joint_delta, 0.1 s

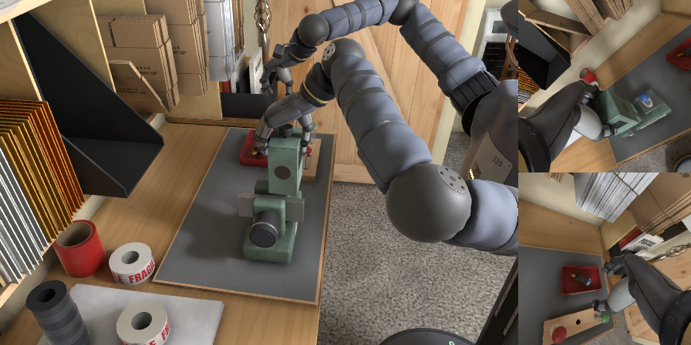R joints 137 54 -125 104 -100 86 -95, 551 -347 234, 0 0 -100, 74 -67 0, 60, tips 15 10 125, 24 84 125, 6 84 125, -10 40 66, -21 40 59. L joints 116 19 -86 96 82 -86 67, 526 -15 281, -1 0 -100, -98 19 1, 53, tips 16 -13 124, 21 -81 125, 4 -82 125, -13 -82 122, -28 -81 109. Torso joints 756. Base. Camera 520 702 751, 7 -80 -60, -100 -6 -4

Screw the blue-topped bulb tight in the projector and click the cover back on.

R507555502491487465389501t499499500i500500500m500500500r500500500l500500500 L501418492423486500518485t504445476i499532492m500518496r501508500l501502500 B500500500
